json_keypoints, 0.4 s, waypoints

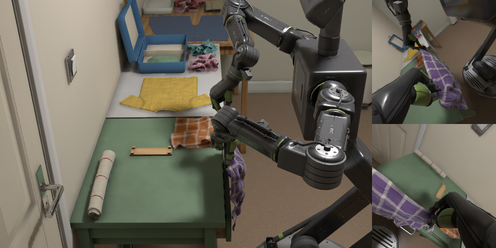R 342 -61 976, -13 1 -99, 99 9 -13, 0, tips 16 43 125, 26 51 126, 3 45 124, -10 43 56, -22 42 51. L 338 224 972, 1 0 -100, -1 100 0, 0, tips 15 -39 125, 26 -49 125, 8 -50 126, -10 -43 55, -22 -42 51. Base. Camera 398 1498 1828, 4 -87 -50, -100 -3 -3
{"right": {"points": [357.7, -61.9, 1094.7, 332.4, -62.2, 977.0, 352.2, -60.3, 974.4], "thumb": [15.9, 42.8, 125.1], "index": [26.2, 51.1, 125.9], "middle": [2.7, 45.3, 124.5], "ring": [-9.7, 43.0, 55.7], "little": [-21.7, 42.0, 50.8]}, "left": {"points": [337.0, 223.9, 1091.5, 338.2, 234.1, 971.5, 338.4, 214.1, 971.5], "thumb": [15.3, -39.4, 125.1], "index": [25.6, -49.3, 125.4], "middle": [8.2, -50.0, 125.8], "ring": [-9.7, -43.4, 55.5], "little": [-22.0, -41.9, 50.9]}, "base": [0.0, 0.0, 0.000]}

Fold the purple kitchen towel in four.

{"right": {"points": [418.4, -62.6, 1045.2, 403.4, -62.2, 925.7, 423.3, -60.5, 924.9], "thumb": [16.9, 62.8, 117.1], "index": [20.4, 38.6, 121.1], "middle": [4.5, 38.2, 120.1], "ring": [-10.2, 42.6, 55.8], "little": [-21.1, 41.7, 51.0]}, "left": {"points": [398.3, 224.3, 1041.0, 408.9, 236.1, 921.6, 409.4, 216.1, 921.4], "thumb": [17.7, -63.2, 115.8], "index": [20.7, -37.5, 120.8], "middle": [4.8, -38.5, 119.7], "ring": [-9.8, -43.0, 55.5], "little": [-21.4, -41.2, 51.2]}, "base": [-0.1, 0.2, 0.000]}
